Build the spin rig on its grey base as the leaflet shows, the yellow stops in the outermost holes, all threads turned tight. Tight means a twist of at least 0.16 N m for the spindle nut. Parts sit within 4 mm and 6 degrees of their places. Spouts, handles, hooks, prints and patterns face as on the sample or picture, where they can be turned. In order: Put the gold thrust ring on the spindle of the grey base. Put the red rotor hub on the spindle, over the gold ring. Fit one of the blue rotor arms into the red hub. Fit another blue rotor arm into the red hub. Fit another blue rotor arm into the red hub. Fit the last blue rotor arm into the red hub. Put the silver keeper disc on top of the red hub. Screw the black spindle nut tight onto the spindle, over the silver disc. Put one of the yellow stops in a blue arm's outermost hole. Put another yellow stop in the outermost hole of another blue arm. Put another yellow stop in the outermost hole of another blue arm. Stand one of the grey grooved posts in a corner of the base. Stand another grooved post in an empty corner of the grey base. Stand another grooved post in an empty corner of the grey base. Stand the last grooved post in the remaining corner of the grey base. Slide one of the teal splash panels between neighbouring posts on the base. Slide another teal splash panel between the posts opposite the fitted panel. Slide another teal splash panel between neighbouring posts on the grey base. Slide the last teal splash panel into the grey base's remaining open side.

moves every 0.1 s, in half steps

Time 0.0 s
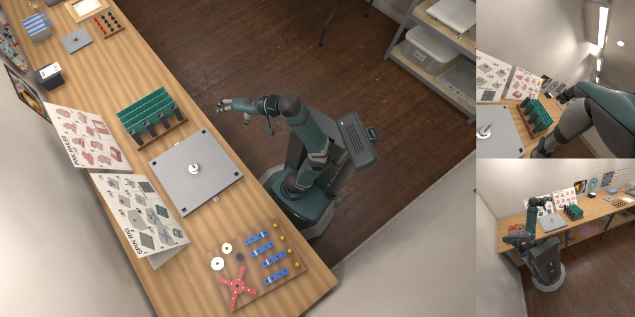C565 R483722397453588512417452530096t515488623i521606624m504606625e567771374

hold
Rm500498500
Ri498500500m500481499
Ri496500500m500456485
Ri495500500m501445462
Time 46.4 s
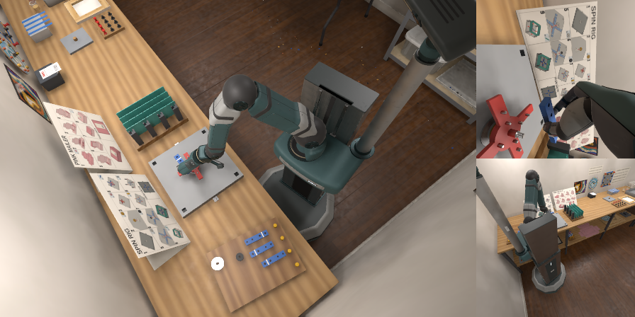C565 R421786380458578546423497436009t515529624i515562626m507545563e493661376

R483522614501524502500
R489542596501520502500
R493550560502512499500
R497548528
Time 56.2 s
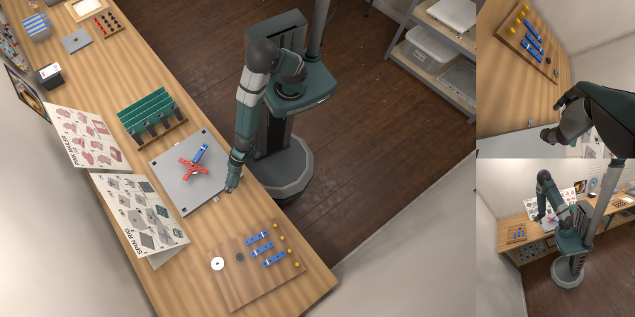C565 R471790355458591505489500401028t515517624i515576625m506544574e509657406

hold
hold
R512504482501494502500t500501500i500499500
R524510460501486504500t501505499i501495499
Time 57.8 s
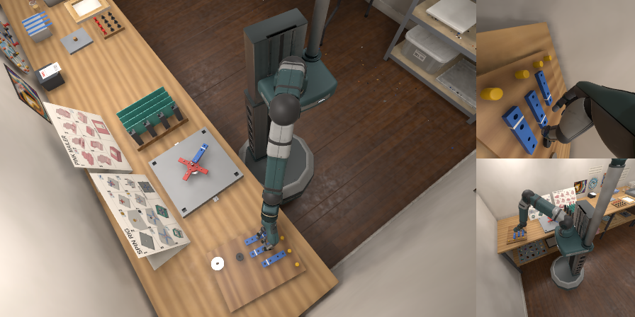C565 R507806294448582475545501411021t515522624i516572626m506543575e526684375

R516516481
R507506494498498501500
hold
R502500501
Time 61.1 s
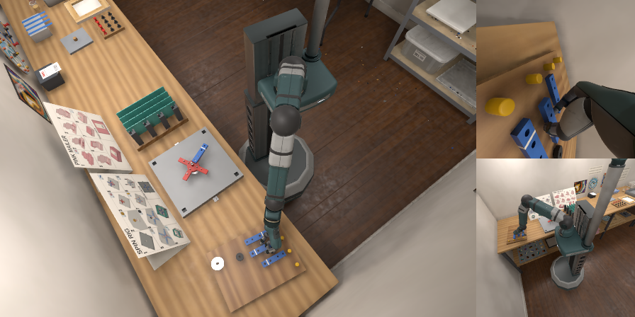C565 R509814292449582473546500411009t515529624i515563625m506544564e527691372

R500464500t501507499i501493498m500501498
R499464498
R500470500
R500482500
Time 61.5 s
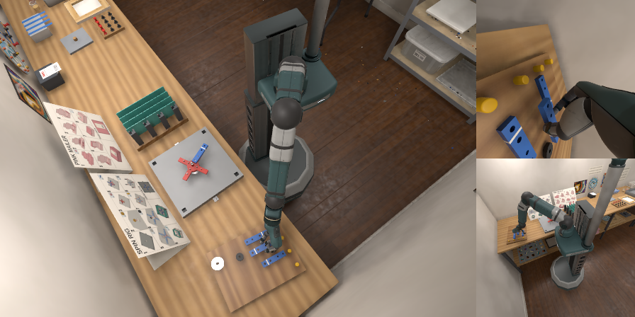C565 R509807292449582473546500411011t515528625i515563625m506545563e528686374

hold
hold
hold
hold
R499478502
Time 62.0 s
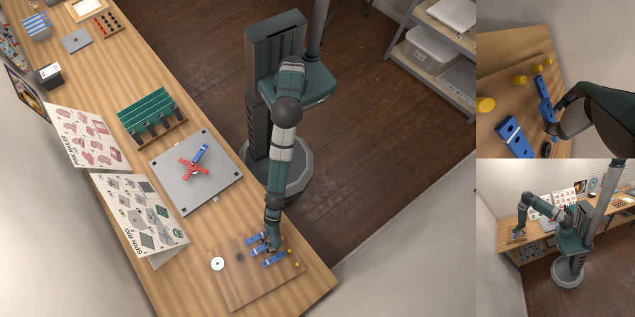C565 R509806292449582474546500411010t515528625i515563625m506545563e528685375

R497452505
R484426517500504500500
R468414534500508500500
R447430556500512500500t500509498i501492498
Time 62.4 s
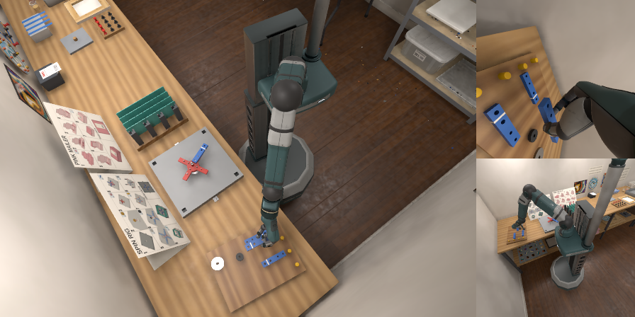C565 R506792296448582474544500410010t515528625i515563625m506545563e527673382

R427456576502516499500t501511497i502490497
R416482587502520499500t501512497i502489497
R410496590502522499500t501514496i502487496
R410500590500524500500t501515495i502485495
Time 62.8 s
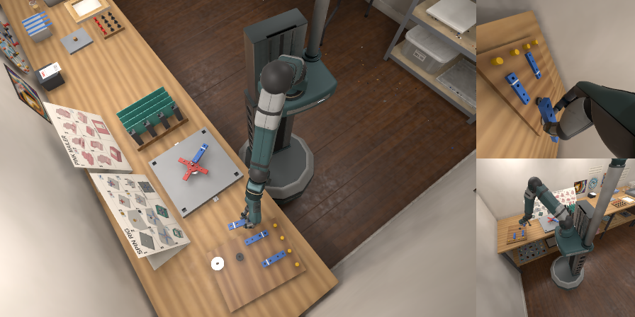C565 R487786316445582484529500404010t515529624i515563625m506545563e520665391

R410500590500524500500t501517495i502484495
R410500590502524499500
R409502591502526499500
R409500591500526500500t502516495i503483494
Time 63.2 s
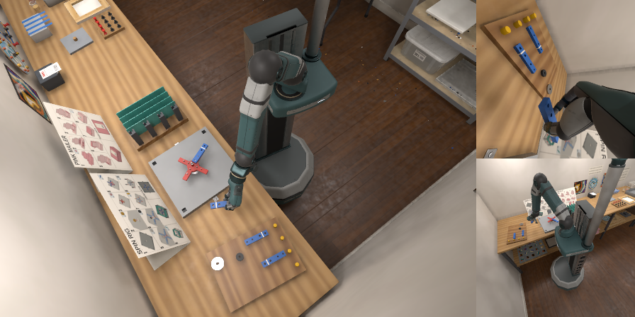C565 R471786333444582493513500401009t515530624i515563625m506545563e512661399

R409500593500526500500
R409500593502526499500
R409500591502528499500
R409500591500528500500
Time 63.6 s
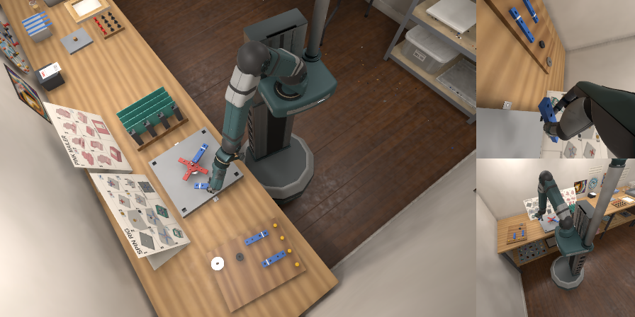C565 R449786355444583506491500400009t515530624i516563625m506545563e503660406

R409500593501528502500
R409500593502528501500
R411500592502528499500
R409500593500528500500
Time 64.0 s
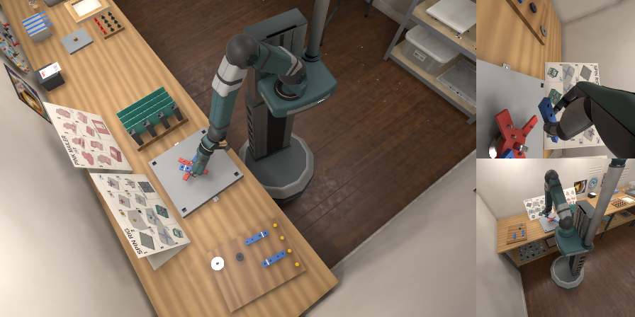C565 R431786374447583517470501405009t515530624i516563625m506545563e495660415

R411502592500526500500
R419522584502522499500
R432544570501518502500
R456554545501512502500
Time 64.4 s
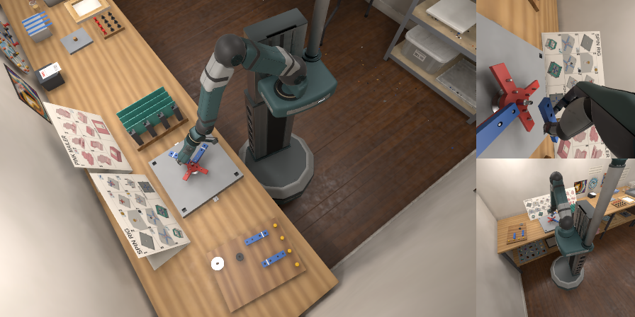C565 R415793390450583525456501410009t515530624i516563625m506545563e485665421

R481548522
R496530507t501514496i502486496
R501510502500500500500t501508498i501491498
R500500500t501507498i501493498
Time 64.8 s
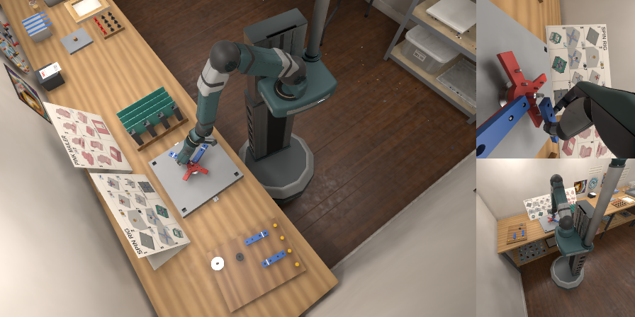C565 R414798392451583526455501411010t515529624i515563626m506545563e481670420

hold
hold
R502502499499498504500
R502504501500498508500
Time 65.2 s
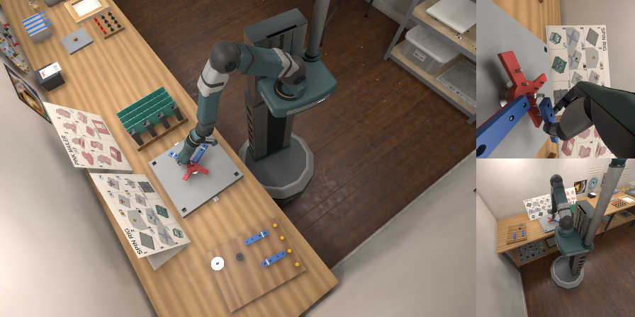C565 R414798392449582526455500411010t515529624i515563625m506545563e480671420

R501510502500498506500
R501514502
R500514500
R500510500
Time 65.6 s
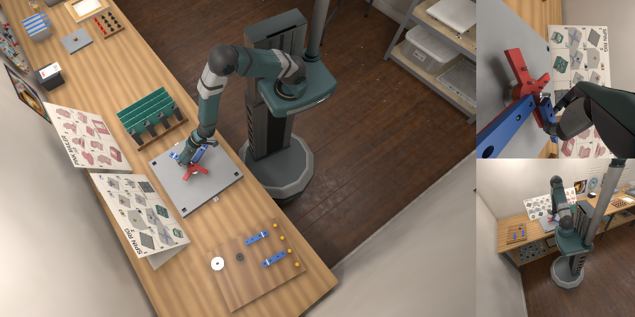C565 R414801392447581525456499410010t515529624i515563625m506545563e479673419

R502508499
R500510500
R500512500
R500512500
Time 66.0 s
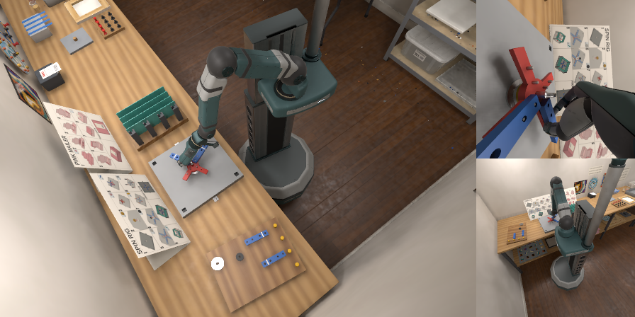C565 R414803392447581525456499410010t515529624i515563625m506545563e478675419

hold
R500502500
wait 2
Rt500505499i501494499
R500500500t500502500i500498500
R492500502502500499500t500499500i500501500
R482502503t500497500i500503500
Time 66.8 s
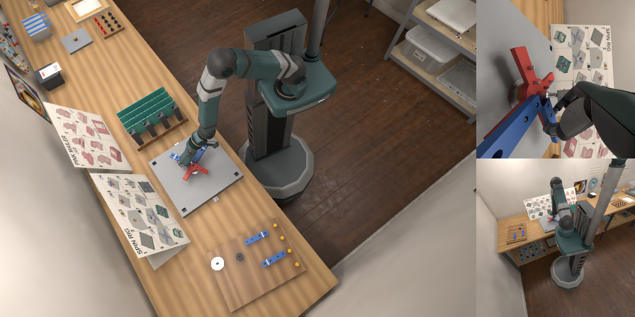C565 R414803392447581526456499410012t515528624i515564626m506545563e477676419

R475502500501502498500t500497500i500503500
R474500495499502498500
R482498488497502497500
R490498486497502495500
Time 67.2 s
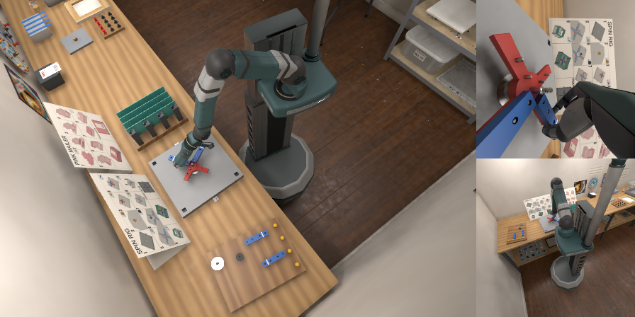C565 R409804391448582526455500411016t515525624i515567626m506545563e476677419

R495500489
R498498492498502499500
R501486496
R501470498499500498500
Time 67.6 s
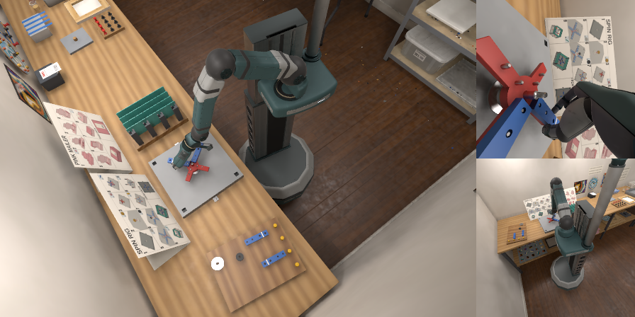C565 R408803389451583526453500412016t515525624i515567626m506545563e477676419

R502460499
R500460500i500501500m500499504
R498474501m500498507
R500490500i500501500m500498507
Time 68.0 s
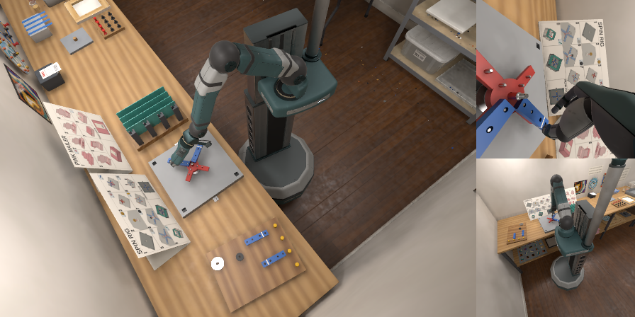C565 R408795389451584526453500412016t515525624i515568626m506543566e480671420

Rm500498504
Rm500500502
R500498500t500497500i500503500m500500502
R507482494500498500500m500500502
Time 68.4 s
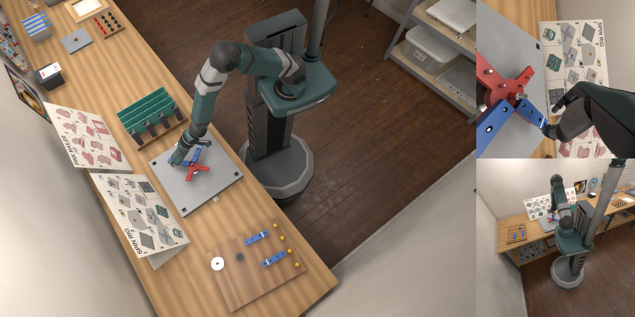C565 R408795389451584526453500411018t515523624i515570626m507542571e481670420

R517470485500494500500m500500502
R543476459501488502500m500501502
R570490436501480502500
R584498421501476502500
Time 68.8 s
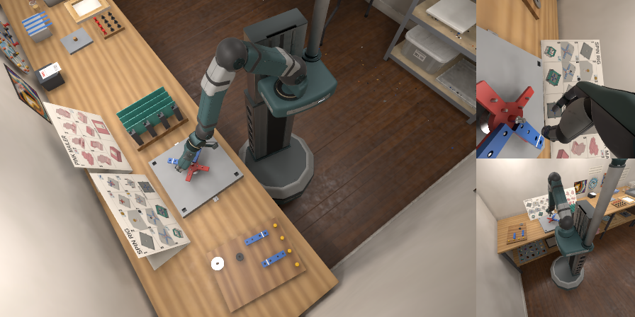C565 R419790379448583521464500407020t515522624i515572626m507543573e487666418

R587500416500476500500m500501501
R589500416500474500500
R589500416500474500500
R591500413500474500500
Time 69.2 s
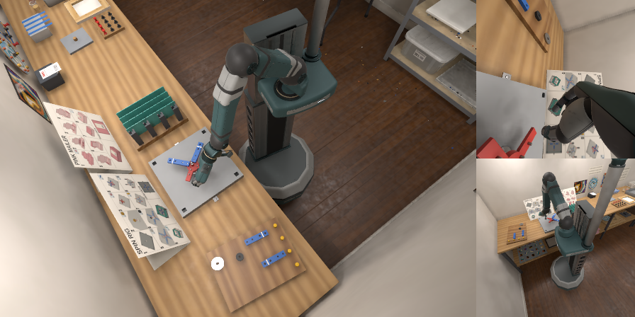C565 R436790363445582512480500402021t515522624i515572626m507544574e495664409

R591502413500472500500
R591502413501472502500
R591500413499472502500
R591500415498474501500
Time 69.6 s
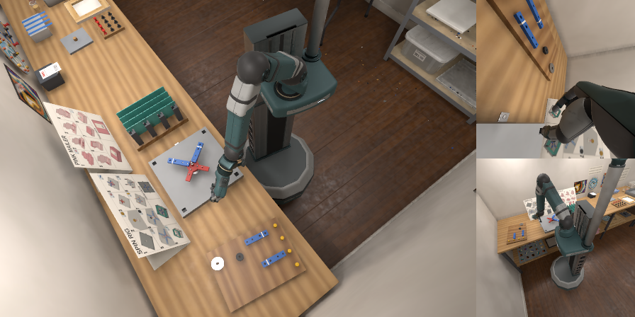C565 R455790345442582500500500400021t515522624i515572626m507544574e503664401

R591500415500474500500
R592500413500474500500
R592500413498474501500
R591500415498474501500
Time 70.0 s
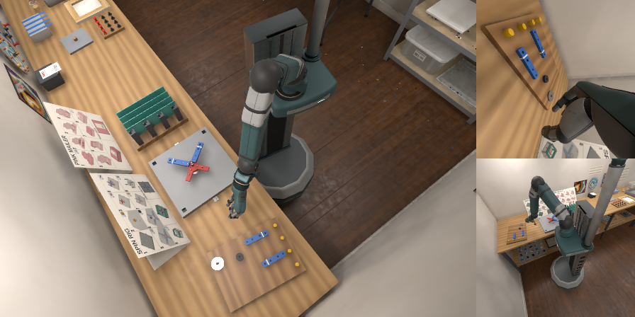C565 R476790324443581488522500402021t515522624i515572626m507544574e512666394

R591502415498476501500
R592508417498476501500
R586520421500478500500
R572548435500482500500
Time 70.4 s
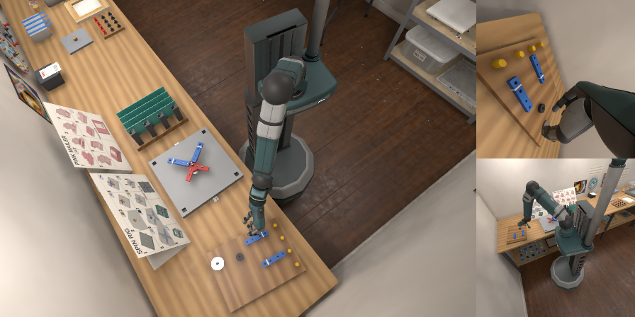C565 R493792309445581479536500407021t515522624i515572626m507544574e521670386

R552576455498488501500
R529574476498494501500
R512556491
R506528498
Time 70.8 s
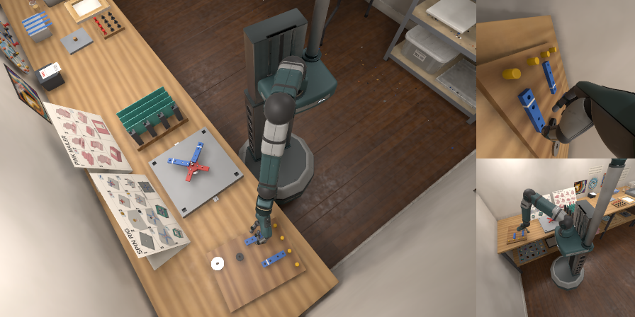C565 R499807302446580476541500409021t515522624i515572626m507544574e522682377

hold
R502500501500500500500
hold
R500502500
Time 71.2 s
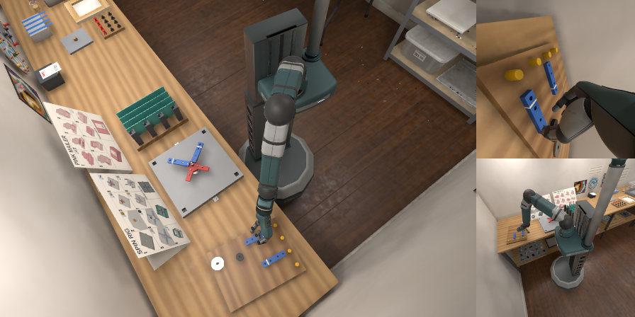C565 R500808302446580475541500409021t515522624i515572626m507544574e523683377

R500512500
R500524500499498502500
R500530500
R500530500
